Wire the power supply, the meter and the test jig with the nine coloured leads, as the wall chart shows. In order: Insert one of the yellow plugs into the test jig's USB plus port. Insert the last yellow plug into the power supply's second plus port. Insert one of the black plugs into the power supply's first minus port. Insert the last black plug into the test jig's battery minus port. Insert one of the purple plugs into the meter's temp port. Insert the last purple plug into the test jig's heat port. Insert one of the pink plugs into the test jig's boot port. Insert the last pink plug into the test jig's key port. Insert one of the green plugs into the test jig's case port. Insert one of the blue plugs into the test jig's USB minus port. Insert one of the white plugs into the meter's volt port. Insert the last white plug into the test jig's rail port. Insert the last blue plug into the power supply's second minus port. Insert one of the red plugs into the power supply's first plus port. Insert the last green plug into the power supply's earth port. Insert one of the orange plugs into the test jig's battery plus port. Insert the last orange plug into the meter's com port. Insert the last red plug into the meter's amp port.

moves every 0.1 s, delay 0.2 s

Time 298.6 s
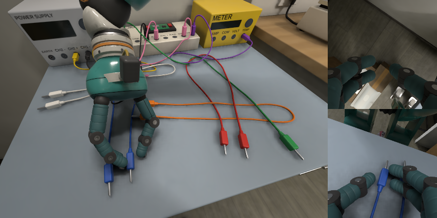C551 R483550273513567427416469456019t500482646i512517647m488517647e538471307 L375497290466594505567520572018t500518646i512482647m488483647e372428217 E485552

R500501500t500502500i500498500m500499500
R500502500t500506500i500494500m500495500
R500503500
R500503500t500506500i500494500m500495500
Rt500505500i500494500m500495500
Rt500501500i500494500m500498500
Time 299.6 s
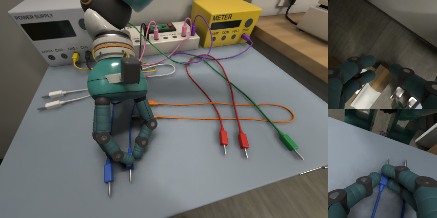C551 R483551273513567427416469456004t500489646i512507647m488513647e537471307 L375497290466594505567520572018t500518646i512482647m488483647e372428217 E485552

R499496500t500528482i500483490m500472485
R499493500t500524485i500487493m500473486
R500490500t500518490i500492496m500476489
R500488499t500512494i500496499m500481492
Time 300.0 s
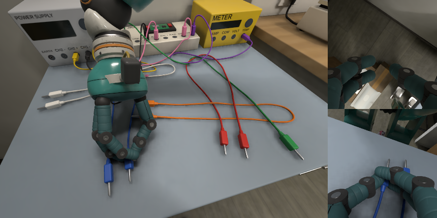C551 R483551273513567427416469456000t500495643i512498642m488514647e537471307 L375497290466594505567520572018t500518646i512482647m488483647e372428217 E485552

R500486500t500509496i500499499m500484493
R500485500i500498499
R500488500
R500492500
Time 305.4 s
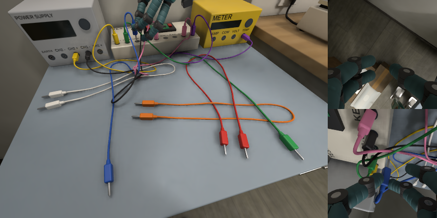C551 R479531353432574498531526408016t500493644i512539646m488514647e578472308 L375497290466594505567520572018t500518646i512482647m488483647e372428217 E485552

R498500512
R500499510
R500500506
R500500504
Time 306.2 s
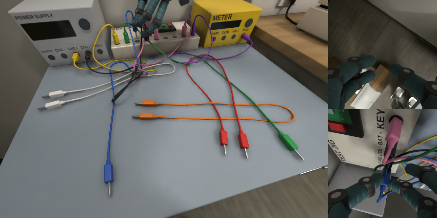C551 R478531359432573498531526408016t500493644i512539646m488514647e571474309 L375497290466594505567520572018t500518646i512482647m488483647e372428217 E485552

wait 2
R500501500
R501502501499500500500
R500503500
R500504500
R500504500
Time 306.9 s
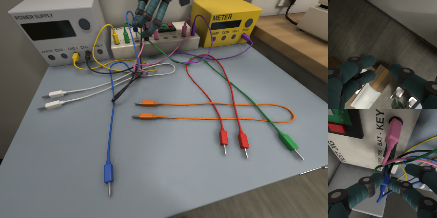C551 R479532359432574498531525408016t500493644i512539646m488514647e571475309 L375497290466594505567520572018t500518646i512482647m488483647e372428217 E485552

R500504500
R500504500
R500505500
R500505500
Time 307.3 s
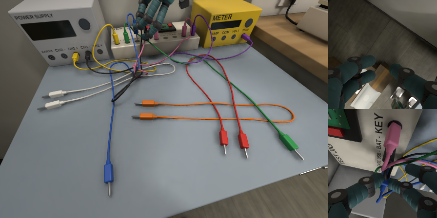C551 R479533359432573497531525408016t500493644i512539646m488514647e571476309 L375497290466594505567520572018t500518646i512482647m488483647e372428217 E485552

R500504500
R500504500
R500504500
R501504500
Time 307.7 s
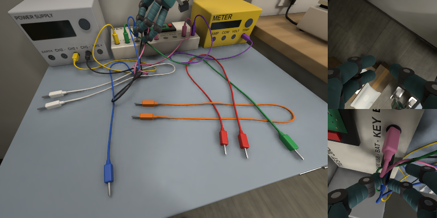C551 R479535359432573497531525408016t500493644i512539646m488514647e570477309 L375497290466594505567520572018t500518646i512482647m488483647e372428217 E485552

hold
hold
hold
R500500500
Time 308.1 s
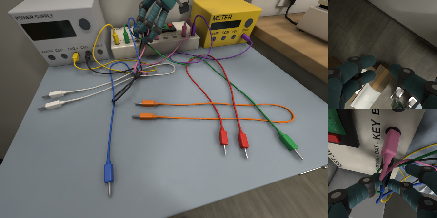C551 R479536359432573498530525408016t500493644i512539646m488514647e570477309 L375497290466594505567520572018t500518646i512482647m488483647e372428217 E485552

R500498500
R500495500
R500494501
R501496503
R502499505
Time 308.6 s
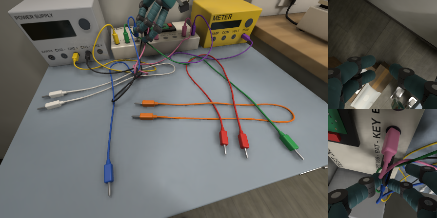C551 R479535359432574497531525408016t500493644i512539646m488514647e570476309 L375497290466594505567520572018t500518646i512482647m488483647e372428217 E485552

R502500507
R502500507
R503500507
R503500506
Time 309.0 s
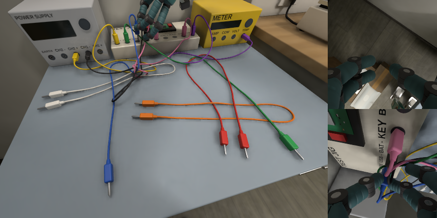C551 R479534361432574497531525408016t500493644i512539646m488514647e569476309 L375497290466594505567520572018t500518646i512482647m488483647e372428217 E485552

hold
R500500502501500499500
R499500499
R498499495
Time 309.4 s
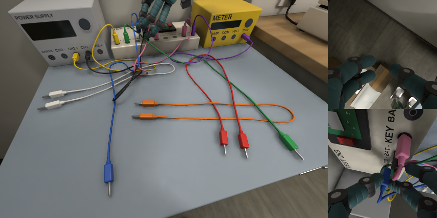C551 R480534363432573497531525408016t500493644i512539646m488514647e568477309 L375497290466594505567520572018t500518646i512482647m488483647e372428217 E485552

R498499494
R498499493
R497499492
R497499493
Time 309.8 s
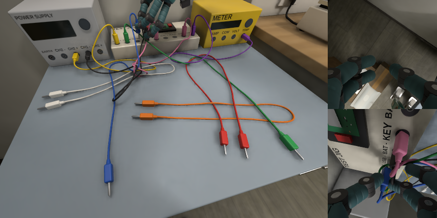C551 R480534362433574498531526408016t500493644i512539646m488514647e569476309 L375497290466594505567520572018t500518646i512482647m488483647e372428217 E485552

hold
hold
hold
R500501500
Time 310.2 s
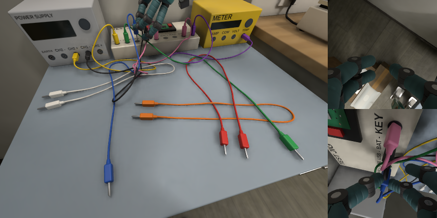C551 R479533359433574498531525408016t500493644i512539646m488514647e571475309 L375497290466594505567520572018t500518646i512482647m488483647e372428217 E485552

hold
R500502499499500501500
R500503499
R500505500
R500504500
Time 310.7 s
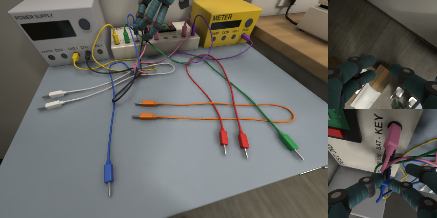C551 R479534359432574498531525408016t500493644i512539646m488514647e571476309 L375497290466594505567520572018t500518646i512482647m488483647e372428217 E485552

R500504500
R500505500
hold
hold
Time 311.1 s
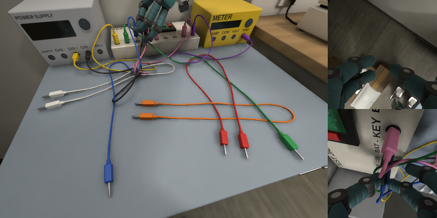C551 R479535359432573497531525408016t500493644i512539646m488514647e570477309 L375497290466594505567520572018t500518646i512482647m488483647e372428217 E485552

hold
R500504500
R500507500
R500510499
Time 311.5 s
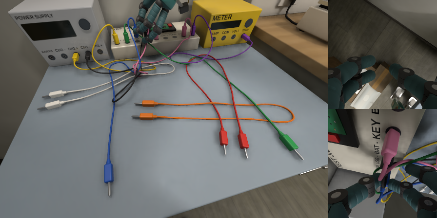C551 R478536359432573497531525408016t500493644i512539646m488514647e570477308 L375497290466594505567520572018t500518646i512482647m488483647e372428217 E485552

R500510499
R500509499
R500510499
R500511499500500499500
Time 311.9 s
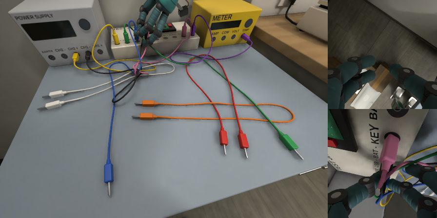C551 R479538359432573498530525408016t500493644i512539646m488513647e569478308 L375497290466594505567520572018t500518646i512482647m488483647e372428217 E485552

R500511499
R500512499
R500510500
hold
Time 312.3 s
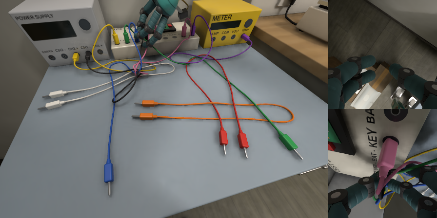C551 R478539359432573498530525408016t500493644i512539646m488513647e569479308 L375498290466594505567520572018t500518646i512482647m488483647e372428217 E485552

hold
hold
R501503499
R501498499
R500497500
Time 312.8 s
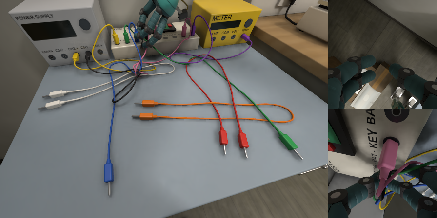C551 R478539360431573498530525408016t500493644i512539646m488513647e569480308 L375497290466594505567520572018t500518646i512482647m488483647e372428217 E485552

hold
hold
hold
Rt500495499m500504500
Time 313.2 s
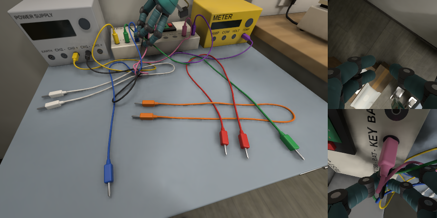C551 R479538359432574498531525408016t500493644i512539646m488513647e570479308 L375497290466594505567520572018t500518646i512482647m488483647e372428217 E485552

Rt500485499m500507500
Rt500487497m500509499
Rt500487499m500506499
Rt500497502m500500499
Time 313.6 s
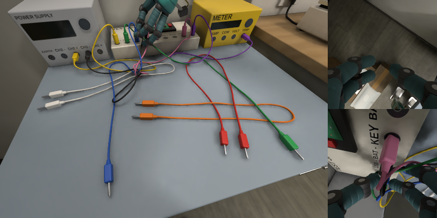C551 R478538359432573498530525408027t500485643i512539646m488518647e569478308 L375497290466594506567520572018t500518646i512482647m488483647e372428216 E485552

Rt500501503m500497500
hold
hold
Rt500501501
